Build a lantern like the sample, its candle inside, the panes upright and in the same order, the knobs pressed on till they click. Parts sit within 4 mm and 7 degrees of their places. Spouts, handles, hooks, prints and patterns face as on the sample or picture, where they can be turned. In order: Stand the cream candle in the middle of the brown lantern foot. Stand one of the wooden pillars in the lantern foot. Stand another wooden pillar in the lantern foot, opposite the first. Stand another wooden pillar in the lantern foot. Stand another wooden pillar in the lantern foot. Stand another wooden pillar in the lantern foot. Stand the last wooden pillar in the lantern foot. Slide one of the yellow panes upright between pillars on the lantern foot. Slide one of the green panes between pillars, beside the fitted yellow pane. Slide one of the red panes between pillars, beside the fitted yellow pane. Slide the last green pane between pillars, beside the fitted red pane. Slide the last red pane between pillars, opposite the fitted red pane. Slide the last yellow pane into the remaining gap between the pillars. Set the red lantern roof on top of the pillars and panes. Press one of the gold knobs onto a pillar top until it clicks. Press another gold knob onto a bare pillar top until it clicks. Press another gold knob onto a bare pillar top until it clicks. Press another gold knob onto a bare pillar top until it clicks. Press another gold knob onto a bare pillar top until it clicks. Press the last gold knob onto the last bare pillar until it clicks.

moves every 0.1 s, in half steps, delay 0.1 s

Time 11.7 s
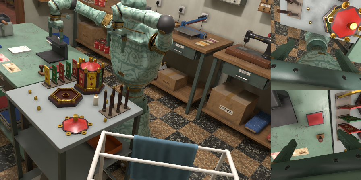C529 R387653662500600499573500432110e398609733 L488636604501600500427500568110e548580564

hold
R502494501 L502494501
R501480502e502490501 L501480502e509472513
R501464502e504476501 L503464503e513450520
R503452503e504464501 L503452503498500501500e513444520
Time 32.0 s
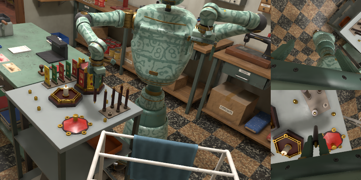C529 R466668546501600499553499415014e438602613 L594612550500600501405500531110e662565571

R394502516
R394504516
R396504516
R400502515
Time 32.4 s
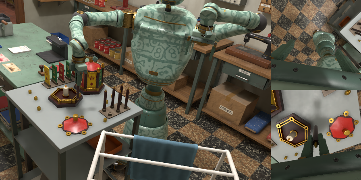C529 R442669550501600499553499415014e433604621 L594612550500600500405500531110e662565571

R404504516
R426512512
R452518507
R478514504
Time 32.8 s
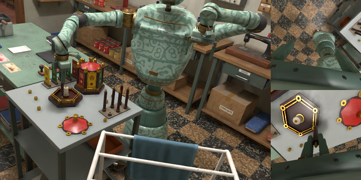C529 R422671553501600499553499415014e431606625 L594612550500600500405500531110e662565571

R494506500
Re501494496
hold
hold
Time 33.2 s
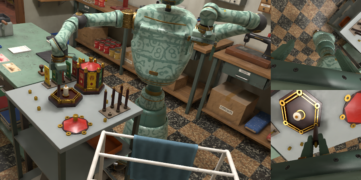C529 R419673554500600499553499415014e431607624 L594612550500600500405500531110e662565571

hold
hold
R501504502
R503510503501500498500
R502514501
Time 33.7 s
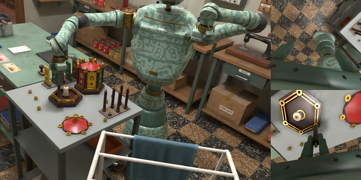C529 R419674554501600499553499415014e431606625 L594612550500600501405500531110e662565571

R500514500
R500512500
R501512502
R501516502
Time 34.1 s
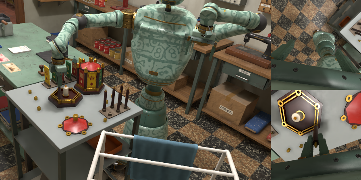C529 R419677554501600500553499415014e431608624 L594612550500600500405500531110e662565571

R500518500
R500520500
R502522501
hold
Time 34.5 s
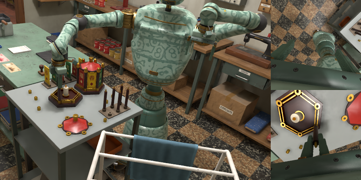C529 R419679554501600500553499415015e432609624 L594612550500600500405500531110e662565571

hold
R500508500
R500504500
hold
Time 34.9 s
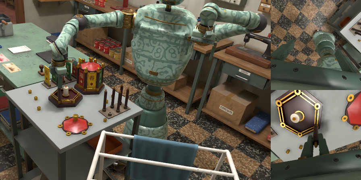C529 R419679554501600500553499415014e432609624 L594612550500600501405500531110e662565571

hold
R500500500
hold
hold
hold
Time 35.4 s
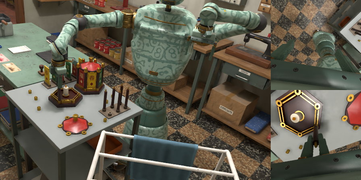C529 R419679554501600500553499415014e432609624 L594612550500600500405500531110e662565571

R500500500500500500510
R500500500500500500504
R500498500
R501488502
R501474502
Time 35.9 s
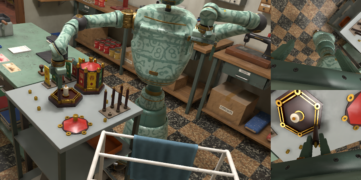C529 R419679554501600500553499415018e432609623 L594612550500600501405500531110e662565571

R499460502500498500500
R499452502500494500500
R504440501500486500500
R508430500500478500517
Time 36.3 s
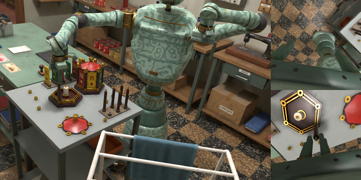C529 R419671554501600500555499416018e431606625 L594612550500600501405500531110e662565571

R527438499500476500500
R548458499500476500500
R571484497500474500500
R588506498500470500500
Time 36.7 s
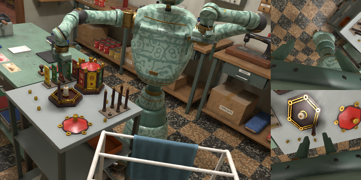C529 R425658554501600499569499427035e430601626 L594612550500600501405500531110e662565571

R594516498500468500500
R599518497501468498500
R599518497501468498500
R598516499500468500500
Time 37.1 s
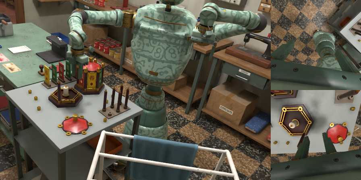C529 R448661552501600500586499448035e432602622 L594612550500600501405500531110e662565571

R600516499500468500500
R596518498501468498500e523502463
R592518497501470498500
R584518497498472499500
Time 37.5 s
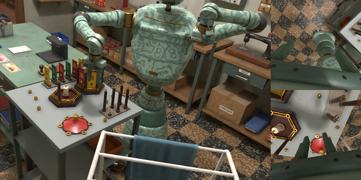C529 R467665552500600500595500469035e435603617 L594612550500600500405500531110e662565571

R565522500498478499500
R537522500501484498500
R516516501
hold
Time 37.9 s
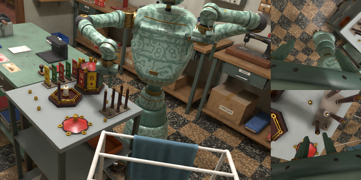C529 R481670551501600500599499485035e440605610 L594612550500600501405500531110e662565571

hold
hold
R502514501
R502528501499500502500
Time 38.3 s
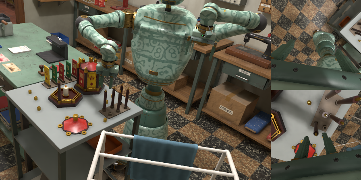C529 R482671551501600500599499486035e440606610 L594612550500600500405500531110e662565571

R500538500
R500542500
R499540502
R500530500
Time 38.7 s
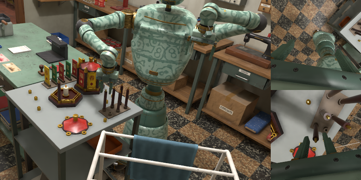C529 R482680551500600500599500486035e441610609 L594612550500600501405500531110e662565571

R500516500
hold
hold
R500498500500500500464
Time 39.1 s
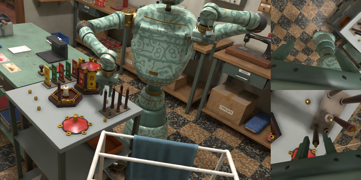C529 R482683551500600500599500486035e442613609 L594612550500600501405500531110e662565571

hold
hold
hold
R501496502
R501484502
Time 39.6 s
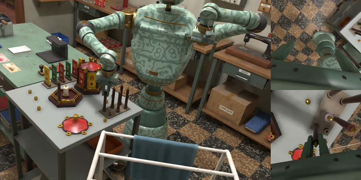C529 R482683551500600500599500486014e442613609 L594612550500600501405500531110e662565571

R499470502
R498466501500496500500
R493468504500490500500
R474468520500484500500
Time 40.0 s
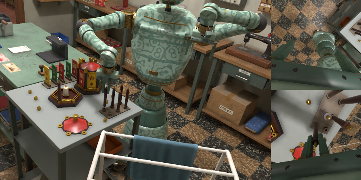C529 R482678551500600499599500487014e441610609 L594612550500600501405500531110e662565571

R452466536500476500500
R434478548500470500500
R422490555500466500500
R419496558502464501500
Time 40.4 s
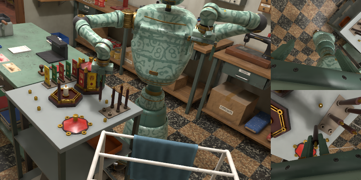C529 R472671558500600499600500505014e434607619 L594612550500600501405500531110e662565571

R419496558502464501500
R419496558502464501500
R419496560500464500500
R419498560500464500500
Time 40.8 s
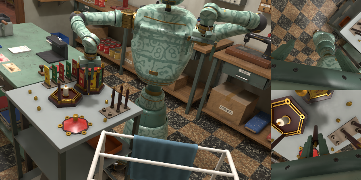C529 R454671571500600499595500532014e426608638 L594612550500600501405500531110e662565571

R420498556501466502500
R422498555501466502500
R429500553500468500500
R447510539500476500500
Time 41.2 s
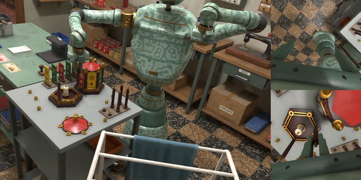C529 R436670584500600499583500556014e423607655 L594612550500600501405500531110e662565571

R466516524500484500500
R487510509500492500500
R498502501
hold
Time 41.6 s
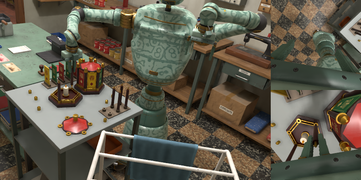C529 R428673590501600499574500567014e423607662 L594612550500600501405500531110e662565571

hold
hold
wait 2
R502500499
hold
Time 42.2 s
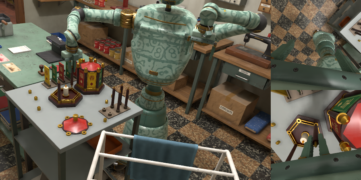C529 R428673590501600499574500567014e423607662 L594612550500600500405500531110e662565571

hold
hold
R501504502499500502500
R501510502
R499514502
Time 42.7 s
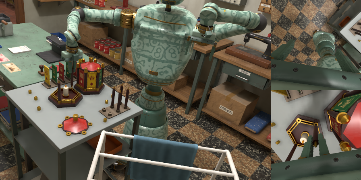C529 R429673590500600499574501567014e423607662 L594612550500600500405500531110e662565571

R499514502
R500514500
R500514500
R502514501
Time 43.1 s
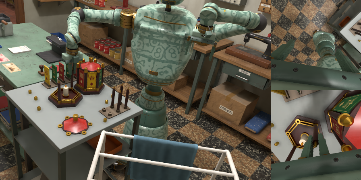C529 R428676590500600499574501567014e423608661 L594612550500600500405500531110e662565571

R500518500
R500522500
R500522500
R500516500
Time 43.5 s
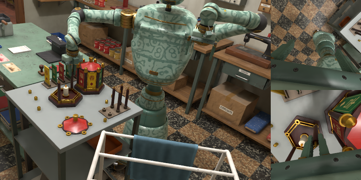C529 R429679590499600499574501567014e423609661 L594612550500600500405500531110e662565571

hold
R499508502
R499504502
R500502500
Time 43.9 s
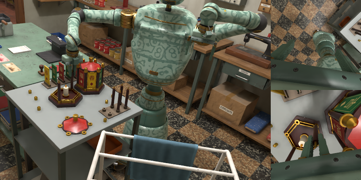C529 R429679590499600499574501567014e423609661 L594612550500600500405500531110e662565571

hold
hold
R500502500500498500510
R500502500500498500504
R500494500
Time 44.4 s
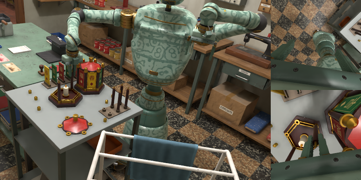C529 R429679590500600499574501567016e423609661 L594612550500600500405500531110e662565571

R499474502
R501458502
R502450501
R502440499
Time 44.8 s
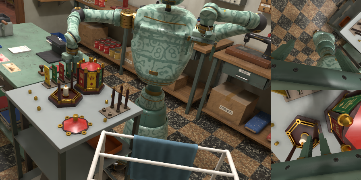C529 R429674590500600499574501567018e423608662 L594612550500600500405500531110e662565571

R509428496
R526434489500502500517
R552458479
R573486469
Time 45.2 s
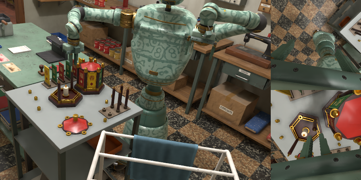C529 R431660589500600499574501567030e423605661 L594612550500600500405500531110e662565571

R588506461e503498438
R594516460e508500427
R596516461e511502426
R596516461
